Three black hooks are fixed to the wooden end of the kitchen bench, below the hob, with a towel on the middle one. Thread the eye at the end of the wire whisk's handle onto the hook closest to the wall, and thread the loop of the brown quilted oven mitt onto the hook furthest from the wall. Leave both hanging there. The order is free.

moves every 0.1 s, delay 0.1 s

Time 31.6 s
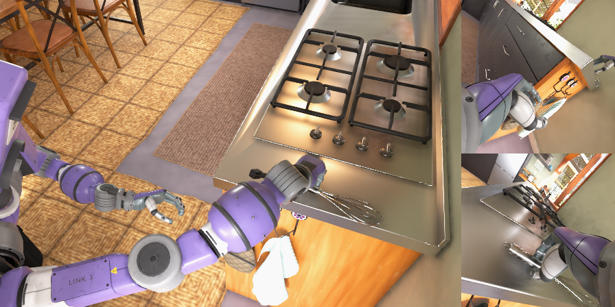C547 R551677388520597515555476580018t515528624i521561626m504561625r487561622e469649319 L458727395575522438438493422035t515478624i521428625m504428626r488428622e341716440

Rt503529489i499486494m500490497r500496498
Rt503528490r501496498
hold
hold
R496489495502504503500r500497499
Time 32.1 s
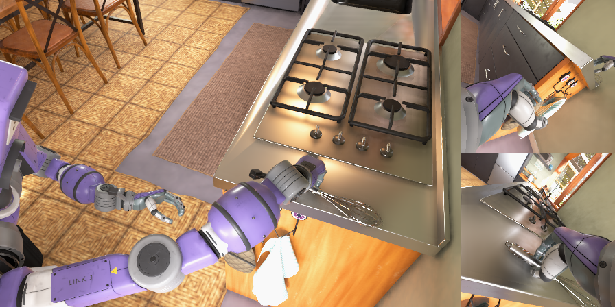C547 R551677388519597515555476580014t515530624i521560625m503559625r488559621e469649319 L458727395575522438438493422035t515478624i521428625m504428626r488428622e341716440

R491477490503507506500m501491496e502485478
R488473486504510509500e501483476
R487478485504512512500
R489485485504513513500
R491492485504513513500
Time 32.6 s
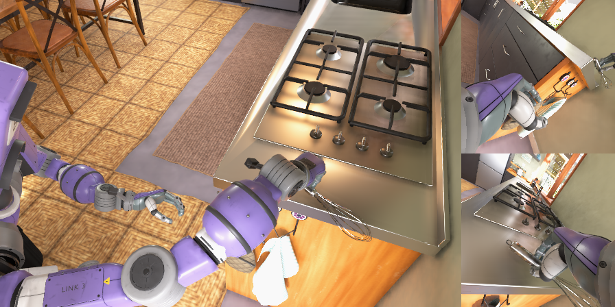C547 R546668382509598519569480570014t516530624i521560625m504559625r487559621e470643310 L458727395575522438438493422035t515478624i521428625m504428626r488428622e341716441

R491495486504513513500
R491497486504513513500
R491498485504513514500t500527490i500485494
R492499486504513513500
R492500486504513513500
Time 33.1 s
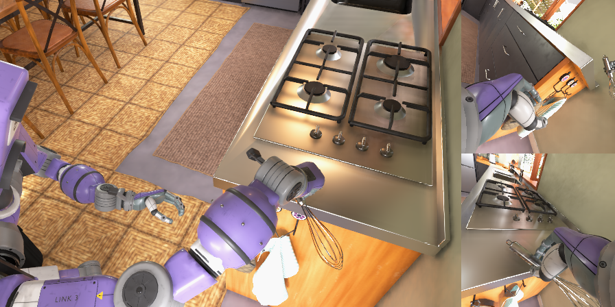C547 R540665375490596526587495549014t516530624i521560625m504559625r487559621e470641302 L458727395575522438438493422035t515478624i521428625m504428626r488428622e341716441

R493501486504513513500
R493501486504513513500
R493501487503513513500
R493501488503513513500e498497491
R493501489504513513500e497496489
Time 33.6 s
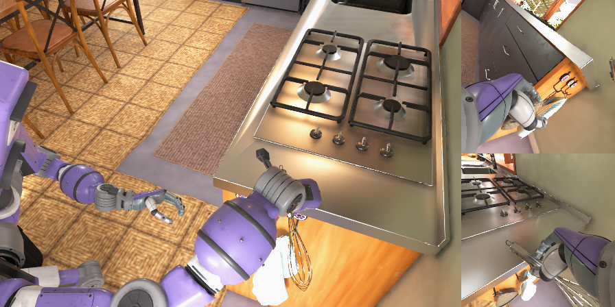C547 R535665367476589538595515526014t515530624i521560625m504559625r487559621e469641295 L458727395575522438438493422035t515478624i521428625m504428626r488428622e341716441

R494501489504513513500
R495501489504513513500
R495501491504513513500
R495502491504513513500
R496502492504513513500
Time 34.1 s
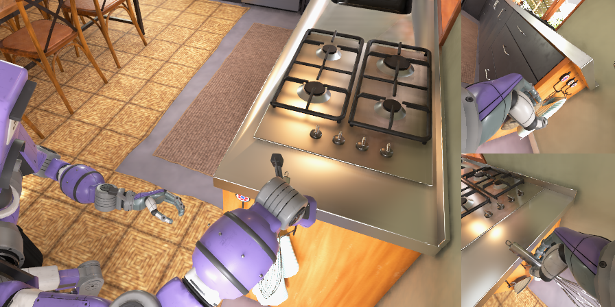C547 R532665362466578552593537504014t515530624i522560625m504559625r487559621e468640290 L458727395575522438438493422035t515478624i521428625m504428626r488428622e341716440

R497501493504513513500m501490496
R497502494503513513500
R497502495503513513500
R497502495504513513500
R498502496504513513500
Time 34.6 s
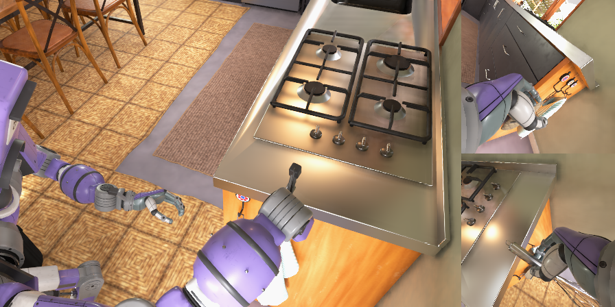C547 R530666359464565566579559485014t515530624i522560625m505559625r487559621e468641288 L458727395575522438438493422035t515478624i521428625m504428626r488428622e341716440

R498502496504513513500
R498501497504513513500
R498501497504513513500
R498502497504513513500
R498502497503511511500
